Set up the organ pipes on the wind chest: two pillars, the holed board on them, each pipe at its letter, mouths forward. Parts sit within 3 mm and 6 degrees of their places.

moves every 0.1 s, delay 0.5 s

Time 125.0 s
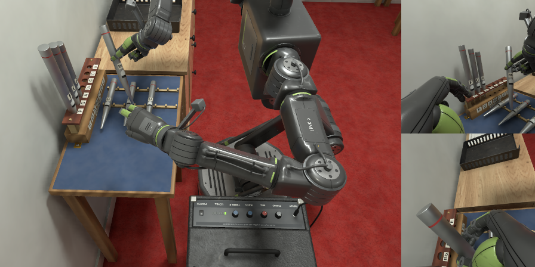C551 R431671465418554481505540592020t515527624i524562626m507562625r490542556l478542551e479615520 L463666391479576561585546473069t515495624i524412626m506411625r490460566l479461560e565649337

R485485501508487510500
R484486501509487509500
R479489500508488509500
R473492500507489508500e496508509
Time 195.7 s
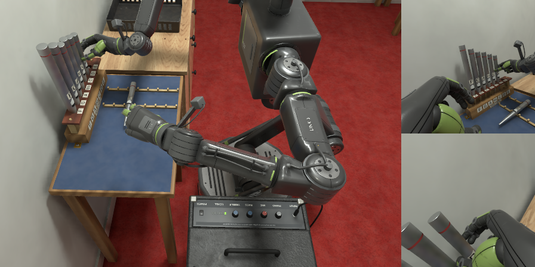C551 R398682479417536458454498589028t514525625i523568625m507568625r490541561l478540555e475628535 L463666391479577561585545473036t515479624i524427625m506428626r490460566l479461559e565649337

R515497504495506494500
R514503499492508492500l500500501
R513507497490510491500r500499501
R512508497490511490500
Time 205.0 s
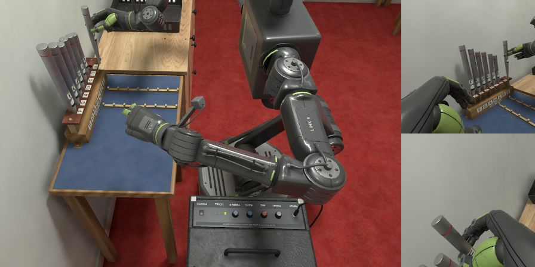C551 R407662490414530459457501590016t515532624i523562625m507563625r490542556l478542551e484610545 L463665392479577561585545473036t515479624i524427625m506428626r490460566l479461559e565649337

hold
R501500500500501500500
R501502499500502500500
R501503500
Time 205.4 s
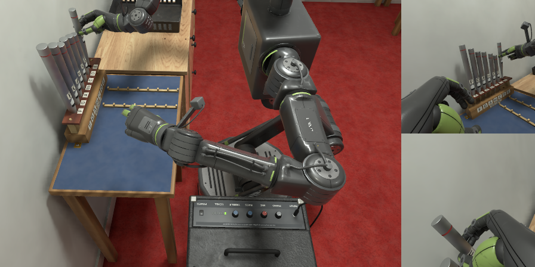C551 R399664489415531458456499590016t515532624i523562625m507563625r490542556l478542551e481615545 L463666391479577561585545473036t515479624i524427625m506428626r490460566l479461559e565649337

R501503501500501500500
R501506501
R501508501
hold
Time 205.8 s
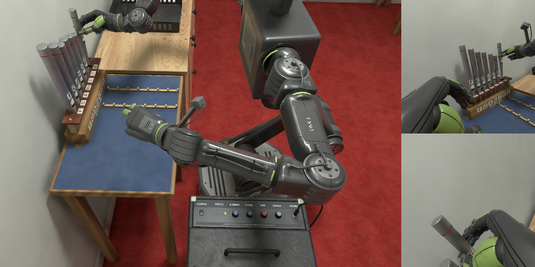C551 R399664489414531459457499590016t515532624i523562625m507563625r490542556l478542551e481616544 L463665391479577561585545473036t515479624i524427625m506428626r490460566l479461559e565649337

R501500502
hold
hold
R501511501
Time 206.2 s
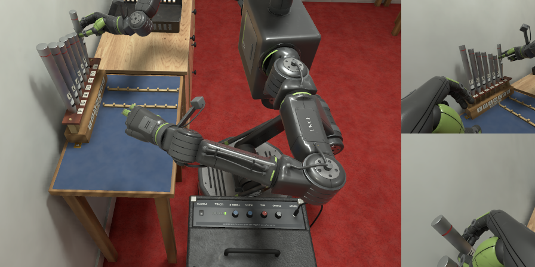C551 R399667489414531460458499591016t515532624i523562625m507563625r490542556l478542551e480618543 L463665391479577561585545473036t515479624i524427625m506428626r490460566l479461559e565649337

R501523501
R501528501
R501524501500500500500
R501518501
R501511501
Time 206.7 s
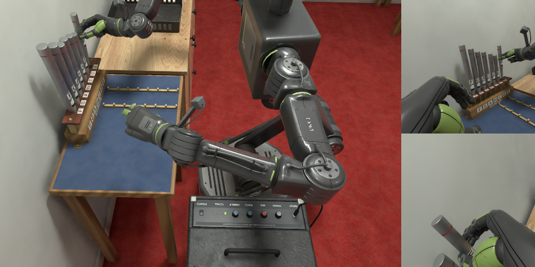C551 R399668489414531460458499591016t515532624i523562625m507563625r490542556l478542551e480618543 L463665392479577561585545473036t515479624i524427625m506428626r490460566l479461559e565649337

R501506501
R501501501
hold
hold
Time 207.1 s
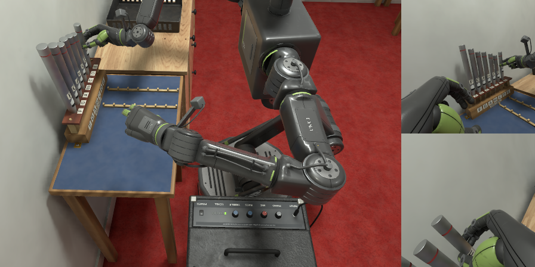C551 R399679489414531460458499591016t515532624i523562625m507563625r490542556l478542551e477624541 L463666391479577561585545473036t515479624i524427625m506428626r490460566l479461559e565649337

R501500500501500499500
R500502500502500499500t502514496i500492497m499492497r500501499
R500502500t501510498i500493498m499494498
R500502500501500500500t501508498i500495498m499495498
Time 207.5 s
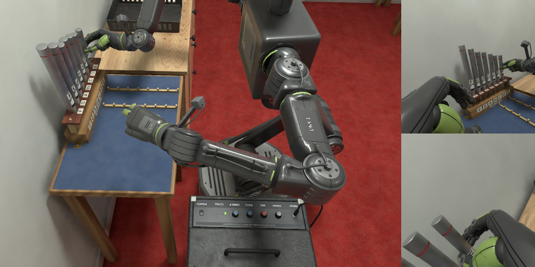C551 R399682489414531460458499591016t515532624i523562625m507563625r490542556l478542551e476627541 L463665391479577561585545473036t515479624i524427625m506428626r490460566l479461559e565649337

R500501500t501507498i499496499m500496499
R501501501t501507498i499497499m500497499
Rt501506499i499498500r500500501l500500501
Rt500505499m500498499
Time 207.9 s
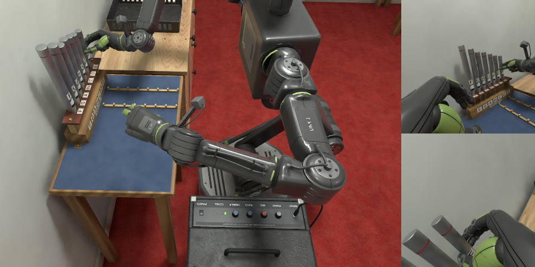C551 R399683488414532460457498590016t515531624i524562625m506562625r490543556l478542551e476627540 L463666391479577561585545473036t515479624i524427625m506428626r490460566l479461559e565649337

Rr500500502l501499502
Rt500504499r500499502
Rt500503499i500498499
Rt500501500i500499500m500499500r500500499l500501500
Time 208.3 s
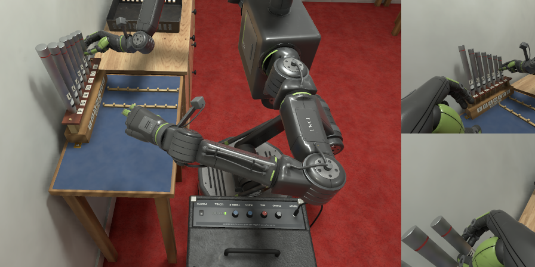C551 R399684488414533461457497590017t515530624i524562625m506562625r490543556l478542551e475627539 L463666391479577561585545473036t515479624i524427625m506428626r490460566l479461559e565649337

Rt500499500i500501500m500501500l499501499
Rt500497500i500504500m500504500
Rt500497500i500504500m500504500
Ri500504500
Rr500499504l500500501
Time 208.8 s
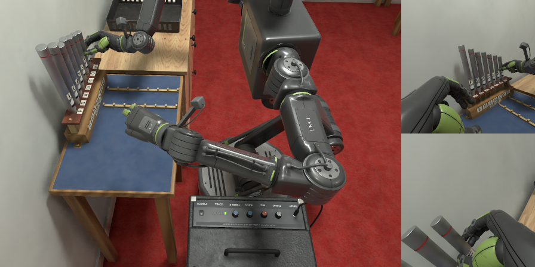C551 R399684488414533461457497590018t515530624i524562626m506563625r490542558l479541553e475627539 L463666391479577561585545473036t515479624i524427625m506428626r490460566l479461559e565649337

Rl501498505
Rl501499503
R503498502r500498504l502497504
R505496503l501499504
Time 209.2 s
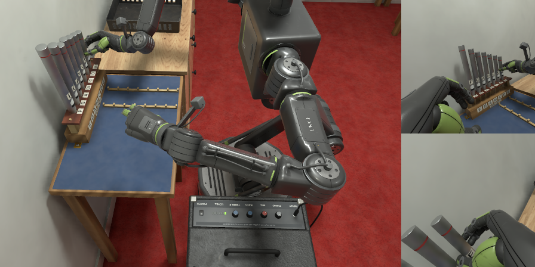C551 R399684488414533461457497590024t515527624i524566626m506566625r490542557l477542552e475628539 L463666391479577561585545473036t515479624i524427625m506428626r490460566l479461559e565649337

R509494506r500499503
R512492508r500500502l500500502e504491505
R514491508l500500501
R513492507r500501502
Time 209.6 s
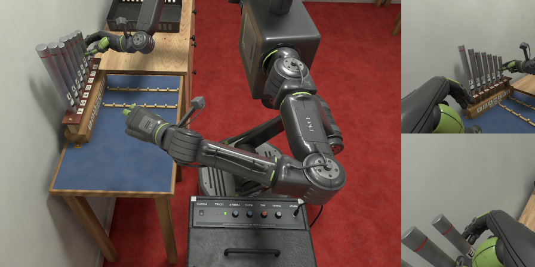C551 R399684488414533461457497590026t515526625i524568626m506567625r490541561l478540555e475628539 L463666391479577561585545473036t515479624i524427625m506428626r490460566l479461559e565649337

R508495505
hold
hold
hold
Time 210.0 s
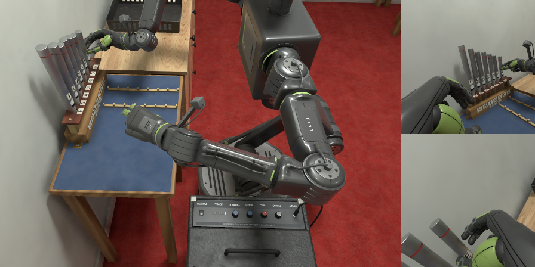C551 R402682490414533461458497590026t515526625i524568626m506567625r490540564l479539559e477625541 L463666392479577561585545473036t515479624i524427625m506428626r490460566l479461559e565649337

hold
hold
hold
hold
R502498500m500501500
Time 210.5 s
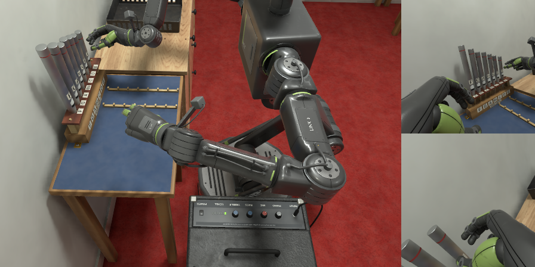C551 R405680492414533461458497590026t515526625i524568626m506567625r490541566l478539559e478623544 L463666391479577561585545473036t515479624i524427625m506428626r490460566l479461559e565649337

R505489494500499500500t500497500i500503500m500503500
R508478488500498500500m500503500
R512469482500498499500t500498500i500502500
R514464478500497499500
R511461474500497499500
R505461473500496499500e509478486
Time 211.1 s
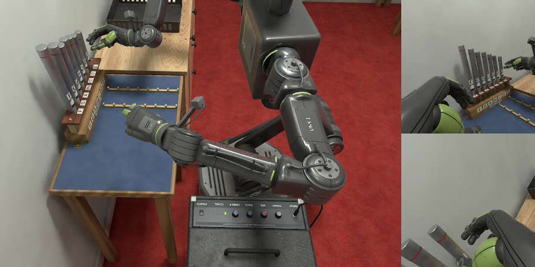C551 R406680491414533461457497590027t515526625i524568626m506567625r490541566l478539559e478623544 L463666392479577561585545473036t515479624i524427625m506428626r490460566l479461559e565649337

R497463471500496499500
R490466469500496499500
R483470469500495499500
R479473469500495499500e496504481
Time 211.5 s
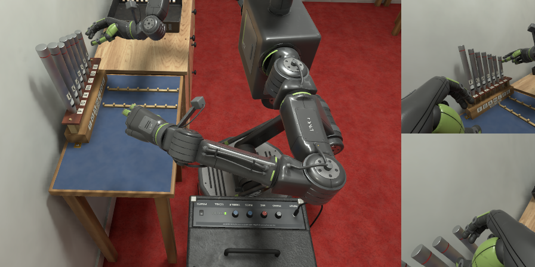C551 R410666482416534457454497589032t515523625i524570626m506570625r490541566l478539559e481616542 L463665391479577561585545473036t515479624i524427625m506428626r490460566l479461559e565649337

R477475470501496499500e492510480
R477479473500496499500
R482491482500497500500
R489505492
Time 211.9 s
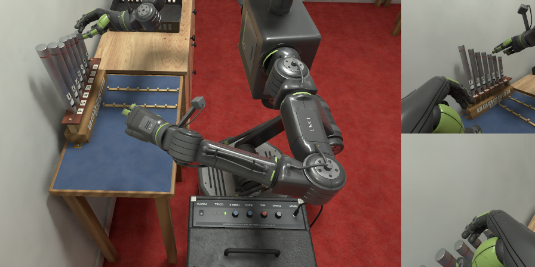C551 R408651468419536453449498586032t515523625i524570626m506570625r490541566l478539559e483608535 L463666391479577561585545473036t515479624i524427625m506428626r490460566l479461559e565649337

R495506499
hold
R501499502
hold
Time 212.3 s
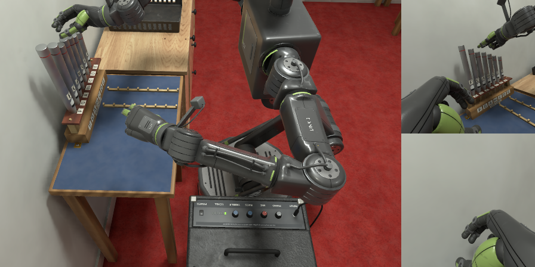C551 R397642455423537448444498583032t515523625i524570626m506570625r490541566l478539559e481610527 L463666391479577561585545473036t515479624i524427625m506428626r490460566l479461559e565649337

R501500501
R500503502
R500506503
R500506503
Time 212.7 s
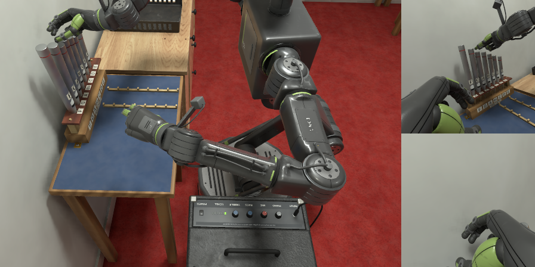C551 R395644454423537448443498582032t515523625i524570626m506570625r490541566l478539559e480613524 L463666392479577561585545473036t515479624i524427625m506428626r490460566l479461559e565649337

R501504502
hold
R501500501
R501500501
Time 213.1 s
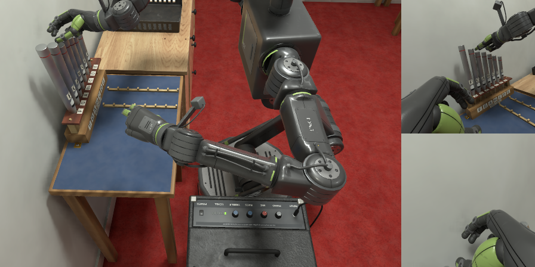C551 R395645454423537448443498582032t515523625i524570626m506570625r490541566l478539559e480613524 L463666391479577561585545473036t515479624i524427625m506428626r490460566l479461559e565649337

R501500502
R500500503
R498500505
R498499505
R498499505t498500500
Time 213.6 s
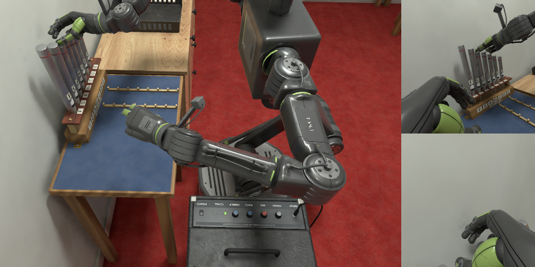C551 R395647454423537448443498582032t515523625i524570626m506570625r490541566l478539559e479614524 L463665391479577561585545473036t515479624i524427625m506428626r490460566l479461559e565649337

Rt497500499
hold
R501499501500499501500
Rt497499500
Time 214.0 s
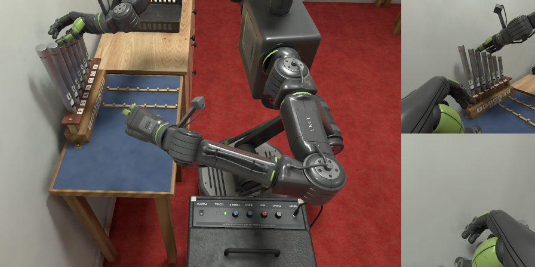C551 R394647455423537448443498582032t517523625i524570626m506570625r490541566l478539559e479614524 L463665391479577561585545473036t515479624i524427625m506428626r490460566l479461559e565649337

R501499502500500500500t497499500
hold
R501498501
hold
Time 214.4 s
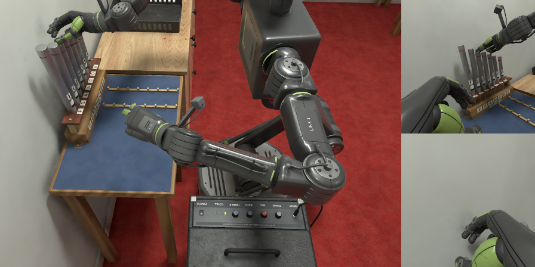C551 R393647456423537448443498582031t516524624i524570626m506570625r490541566l478539559e479614525 L463666392479577561585545473036t515479624i524427625m506428626r490460566l479461559e565649337

R501498501t497499501
R501497501
R501496501
R501495501
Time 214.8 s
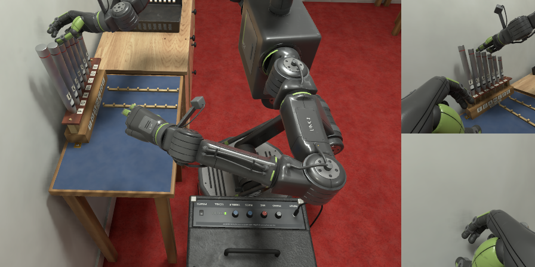C551 R394647456423537447443498582032t516523624i524570626m506570625r490541566l478539559e479614526 L463665391479577561585545473036t515479624i524427625m506428626r490460566l479461559e565649337

R501493501t500501500
R501492502t502501500
hold
R501497502
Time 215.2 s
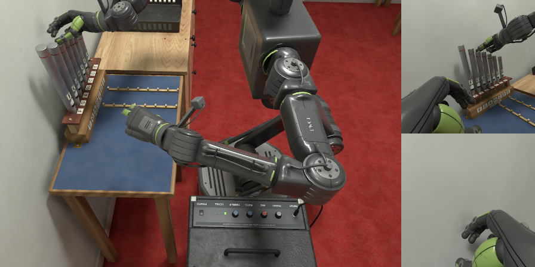C551 R393647456423537447443498582033t514522625i524570626m506570625r490541566l478539559e479614526 L463666391479577561585545473036t515479624i524427625m506428626r490460566l479461559e565649337

hold
R501499501
R502500500
R504503498
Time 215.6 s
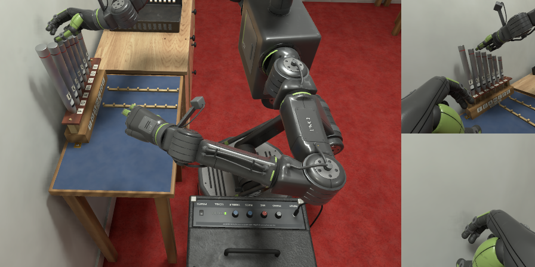C551 R393644456423537448443497582032t514523625i524570626m506570625r490541566l478539559e480613526 L463666391479577561585545473036t515479624i524427625m506428626r490460566l479461559e565649337

R505505496
R504505497
R502504500
R501502501
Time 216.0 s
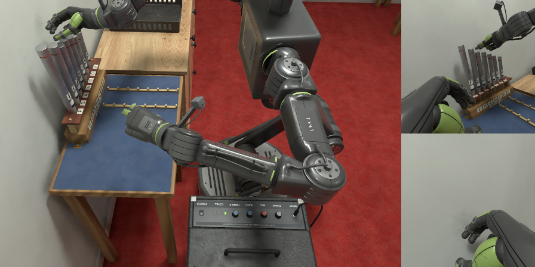C551 R393644456423537448443498582032t514523625i524570626m506570625r490541566l478539559e480613526 L463666391479577561585545473036t515479624i524427625m506428626r490460566l479461559e565649337

R501501502
R500500503
R499499504t500500499
R499499504t499500499
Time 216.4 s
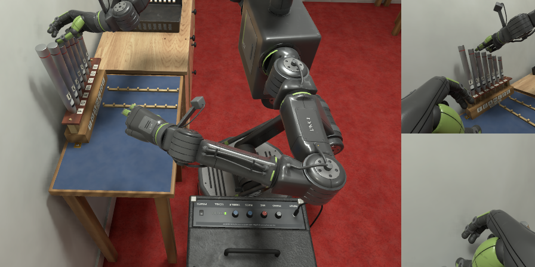C551 R395646454423537448443498582032t514523625i524570626m506570625r490541566l478539559e479614524 L463666391479577561585545473036t515479624i524427625m506428626r490460566l479461559e565649337

R499499504
R499499504
R499499504
R500499503t498500500
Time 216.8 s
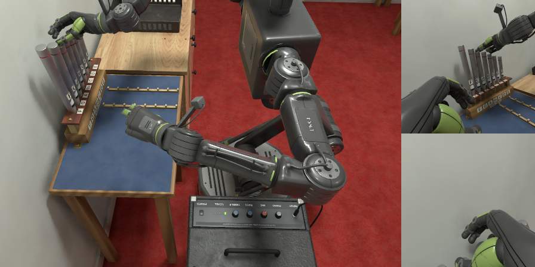C551 R395647454423537447443498582032t516523625i524570626m506570625r490541566l478539559e479614525 L463665391479577561585545473036t515479624i524427625m506428626r490460566l479461559e565649337

hold
hold
hold
R501498502
